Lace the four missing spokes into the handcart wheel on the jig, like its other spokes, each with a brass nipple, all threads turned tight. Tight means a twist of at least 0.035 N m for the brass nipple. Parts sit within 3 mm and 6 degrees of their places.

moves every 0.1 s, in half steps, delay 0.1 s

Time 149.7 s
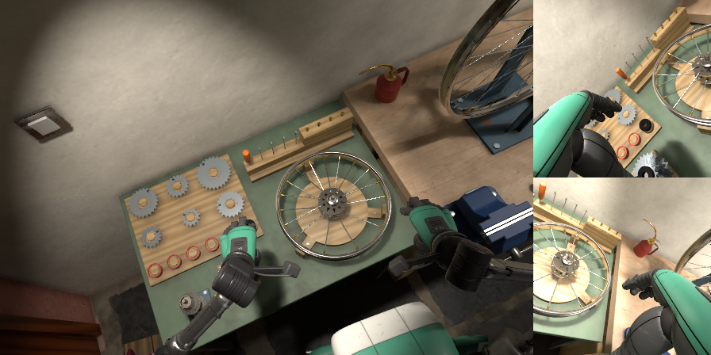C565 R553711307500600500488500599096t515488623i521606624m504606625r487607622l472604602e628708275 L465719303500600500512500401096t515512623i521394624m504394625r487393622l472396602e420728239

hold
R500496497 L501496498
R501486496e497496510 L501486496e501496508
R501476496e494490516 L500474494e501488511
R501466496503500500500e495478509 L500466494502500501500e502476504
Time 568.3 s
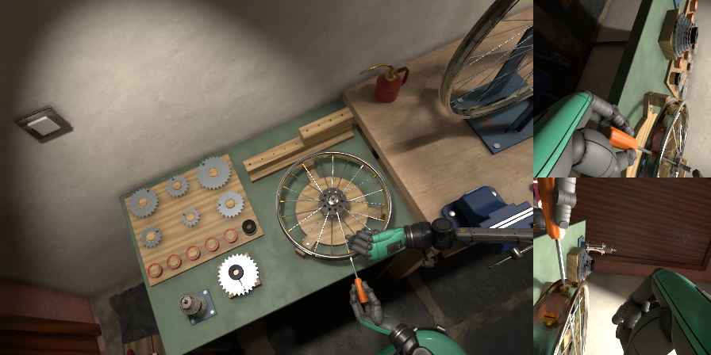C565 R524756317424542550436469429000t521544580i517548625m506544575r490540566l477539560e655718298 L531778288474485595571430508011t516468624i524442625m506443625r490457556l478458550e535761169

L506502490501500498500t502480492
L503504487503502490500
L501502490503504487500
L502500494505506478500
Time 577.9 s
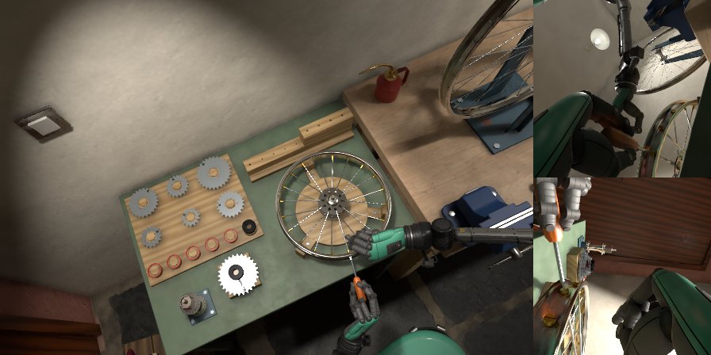C565 R524756317424542550436469429000t521544580i517548625m506544575r490540566l477539560e655718298 L530778289480477595427568501011t515468624i524442625m506443625r490457556l478458550e508752180

L501498498490488542500e468482475
L501498498485482564500
L503498500481480581500
L503498500477478588500
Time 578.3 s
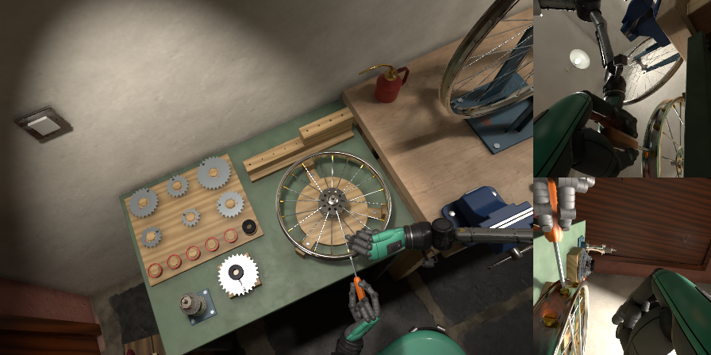C565 R524756317424542550436469429000t521544580i517548625m506544575r490540566l477539560e655718298 L530778289479477595411545491011t516468624i524442625m506443625r490457556l478458550e503748174

L501498498477480591500
L501498498477482591500
L501498498477482591500
L503498500476482593500
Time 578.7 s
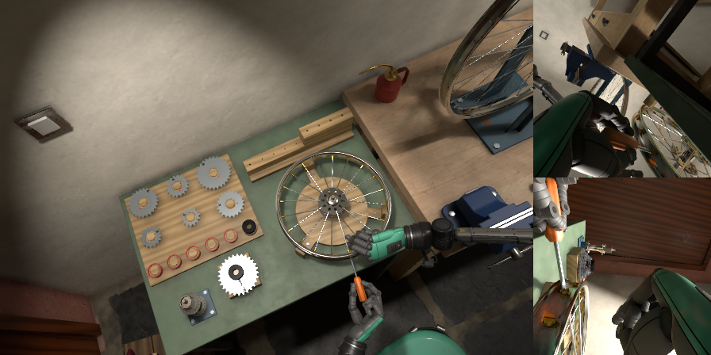C565 R524756317424542550436469429000t521544580i517548625m506544575r490540566l477539560e655718298 L531778289479479595406477474011t516468624i524442625m506443625r490457556l478458550e498744163

L501500498476482593500
L500500497477482591500
L498500499477480591500t502479492i496513495e589546495
L499500502477478591500
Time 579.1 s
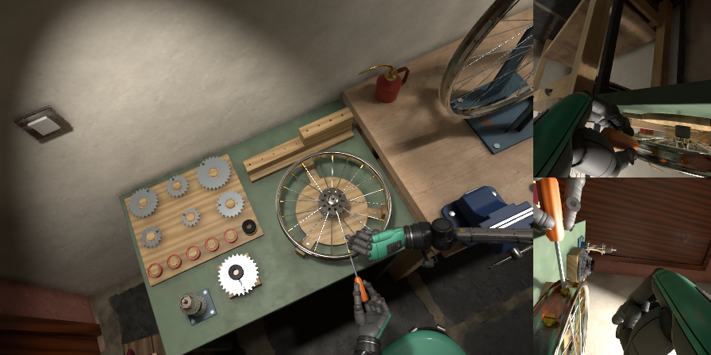C565 R524756317424542550436469429000t521544580i517548625m506544575r490540566l477539560e655718298 L531778289481481596448419473011t516468624i524442625m506443625r490457556l478458550e510751157

L500500500477478591500
L503500500477480591500
L504500501477480591500
L504500501480480591500
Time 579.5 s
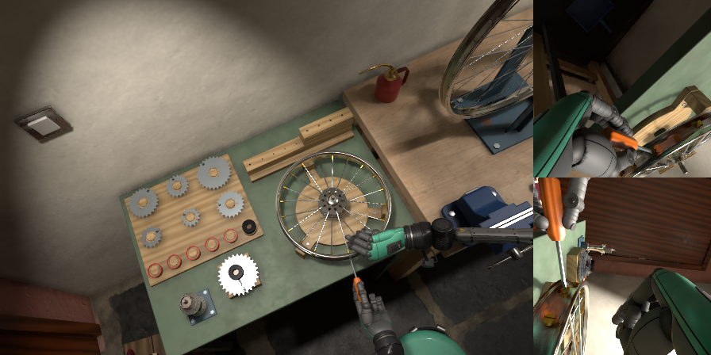C565 R524756317424542550436469429000t521544580i517548625m506544575r490540566l477539560e655718298 L530778289479483596516402486011t516468624i522441625m506443625r490457556l478458550e526758160

L504500501480482588500t501480493i499513495
L506500502483486572500
L506500500488490551500
L505500494
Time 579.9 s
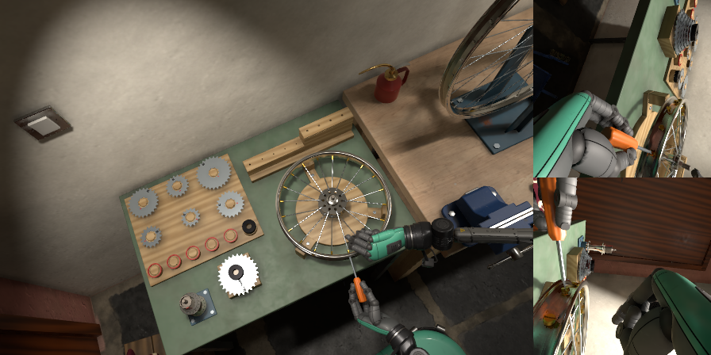C565 R524756317424542550436469429000t521544580i517548625m506544575r490540566l477539560e655718298 L530778289477484596567426504011t516468624i523441625m506443625r490457556l478458550e533761168

L503502490501500498500
L505504488503502490500
L502504491503502487500
L502502494504504480500
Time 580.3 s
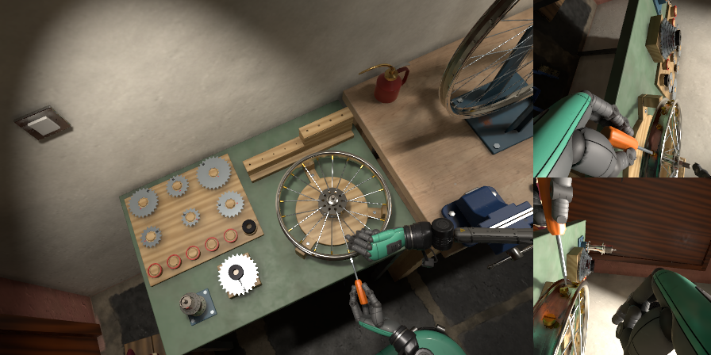C565 R524756317424542550436469429000t521544580i517548625m506544575r490540566l477539560e655718298 L531778287476483596576435507011t516468624i524441625m506443625r490457556l478458550e534761168

L501500498509508465500
L500502500515512439500
L498502499521518415500t500480493i497514495e476490458
L501498498524520405500
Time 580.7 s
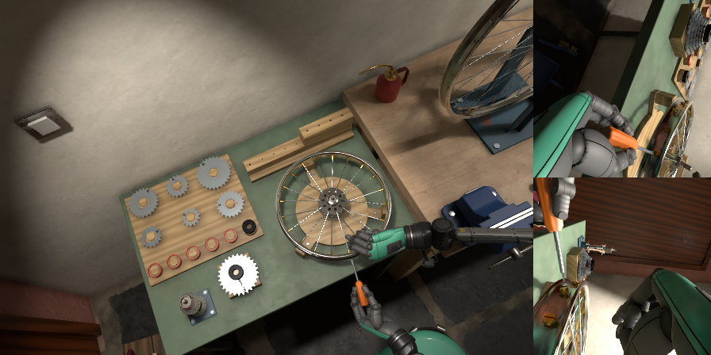C565 R524756317424542550436469429000t521544580i517548625m506544575r490540566l477539560e655718298 L531779286477483596555416499011t515468624i524441625m506443625r490457556l478458550e532760163

L501498498525522403500
L500498500524522402500
L499500502524522402500
L499500502524522402500
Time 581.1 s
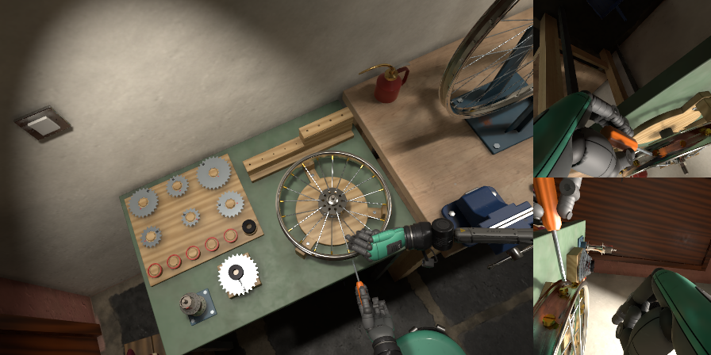C565 R524756317424542550436469429000t521544580i517548625m506544575r490540566l477539560e655718298 L531779286479482596484404478011t514467624i523441626m506442625r490457556l478458550e521755155

L497500500524522402500
L497500500524520402500
L494502500524520402500
L494502500525520403500
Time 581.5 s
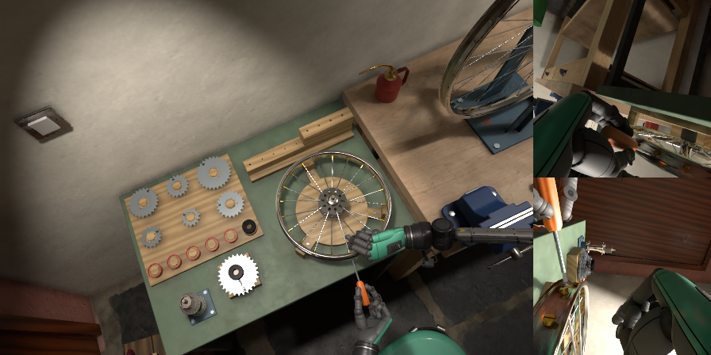C565 R524756317424542550436469429000t521544580i517548625m506544575r490540566l477539560e655718298 L532778286479480596421446471011t514467624i523441626m506442625r490457556l478458550e503747156

L496502499525522403500t503480493
L498500499525524403500
L497500500527524404500
L499500502525524403500
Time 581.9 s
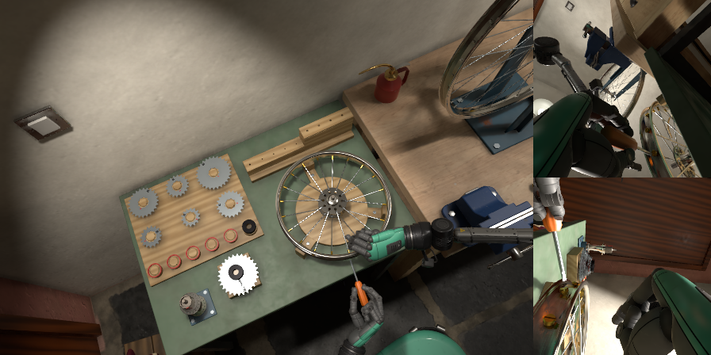C565 R524756317424542550436469429000t521544580i517548625m506544575r490540566l477539560e655718298 L531779286479479595403519482011t514467624i523441626m506442625r490457556l478458550e499746167

L500500500523524409500
L500498500517516438500e540522545
L500498503509506468500
L500498503503502487500
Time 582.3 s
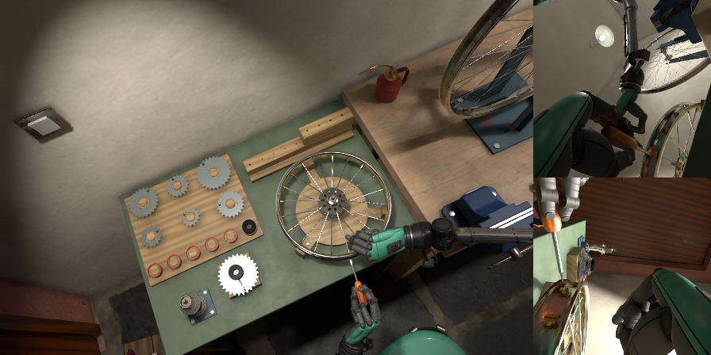C565 R524756317424542550436469429000t521544580i517548625m506544575r490540566l477539560e655718298 L530779286480477595432573504011t514467624i523441626m506442625r490457556l478458550e509752179

hold
hold
L500500506502502501500
L498500509502506504500
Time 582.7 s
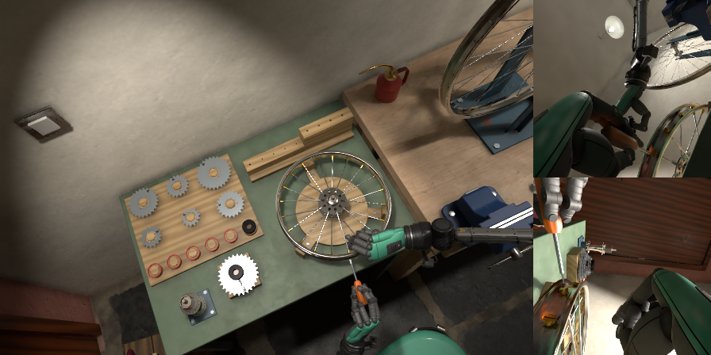C565 R524756317424542550436469429000t521544580i517548625m506544575r490540566l477539560e655718298 L530779287480477595437577506011t514467624i523441626m506442625r490457556l478458550e510753180

L496498507
L499498502500502500500
L500498500
Lt504480493
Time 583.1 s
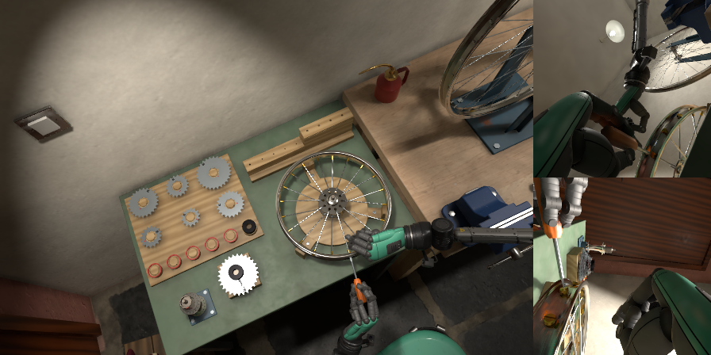C565 R524756317424542550436469429000t521544580i517548625m506544575r490540566l477539560e655718298 L530779288483476595436576508011t514467624i523441626m506442625r490457556l478458550e510752182

hold
hold
L500500500500500497500
L500500500501500496500
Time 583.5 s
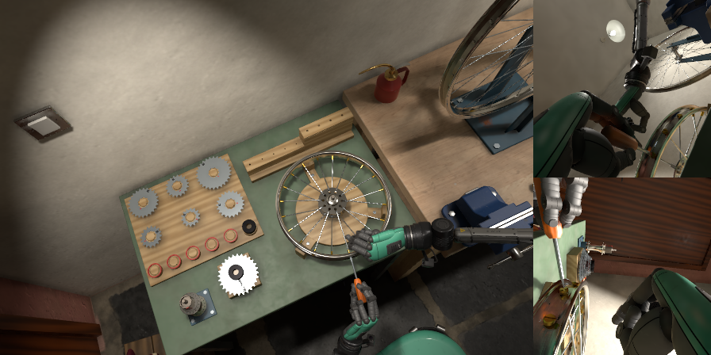C565 R524756317424542550436469429000t521544580i517548625m506544575r490540566l477539560e655718298 L530779288483476595436576508011t515468624i524441626m506442625r490457556l478458550e510752182

L500500500501500496500
hold
hold
L500500503
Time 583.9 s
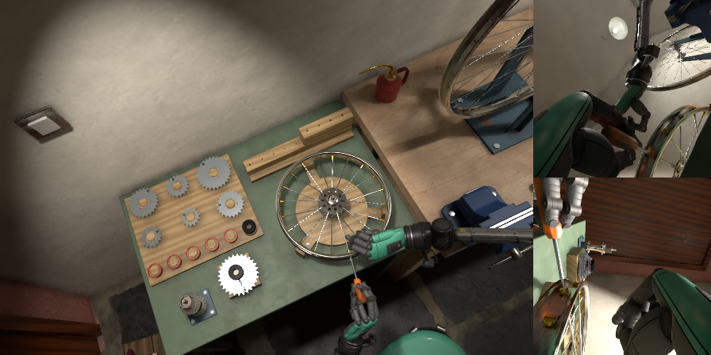C565 R524756317424542550436469429000t521544580i517548625m506544575r490540566l477539560e655718298 L530779288483476595438578509011t515468624i524441626m506442625r490457556l478458550e511753183

L500500503500500503500
hold
hold
L500498500499500502500
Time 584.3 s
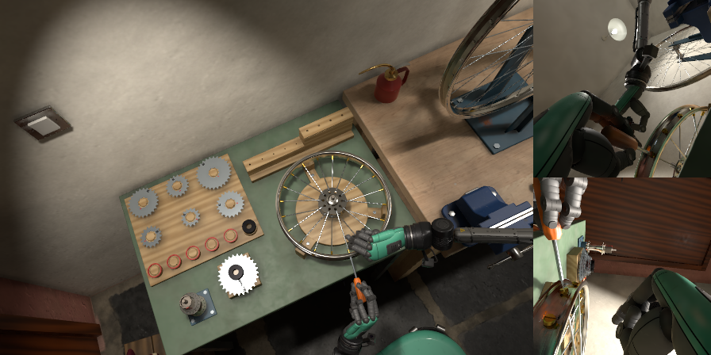C565 R524756317424542550436469429000t521544580i517548625m506544575r490540566l477539560e655718298 L530779288483475595437577509011t515468624i524441626m506442625r490457556l478458550e511753183

L499498502499498507500
L499498502497498513500
L499498502496496517500
L500500500495496522500
